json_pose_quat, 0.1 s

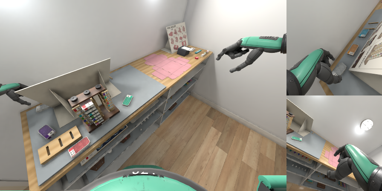R 471 -349 339, 27 23 -93, 72 59 35, 38, tips 15 10 124, 15 83 125, 7 44 74, -10 41 66, -22 39 60. L 453 632 140, 13 -13 -98, -97 -24 -10, 40, tips 15 -9 124, 15 -84 126, 6 -43 74, -10 -40 66, -21 -39 59. Base. Head 0 45. Camera 99 0 544, 68 0 -74, 0 -100 0
{"right": {"position": [0.471, -0.349, 0.339], "rotation": [0.076, 0.420, 0.889, 0.163], "gripper": 0.038, "thumb": [0.015, 0.010, 0.124], "index": [0.015, 0.083, 0.125], "middle": [0.007, 0.044, 0.074], "ring": [-0.010, 0.041, 0.066], "little": [-0.022, 0.039, 0.060]}, "left": {"position": [0.453, 0.632, 0.140], "rotation": [0.011, 0.782, -0.616, 0.095], "gripper": 0.040, "thumb": [0.015, -0.009, 0.124], "index": [0.015, -0.084, 0.126], "middle": [0.006, -0.043, 0.074], "ring": [-0.010, -0.040, 0.066], "little": [-0.021, -0.039, 0.059]}, "base": [0.000, 0.000, 0.000], "head": [0.001, 0.785]}

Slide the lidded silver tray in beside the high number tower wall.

{"right": {"little": [-0.021, 0.040, 0.059]}, "left": {"position": [0.450, 0.665, 0.102], "rotation": [0.033, 0.841, -0.532, 0.092], "index": [0.016, -0.084, 0.126], "middle": [0.006, -0.044, 0.074], "ring": [-0.010, -0.040, 0.065]}}
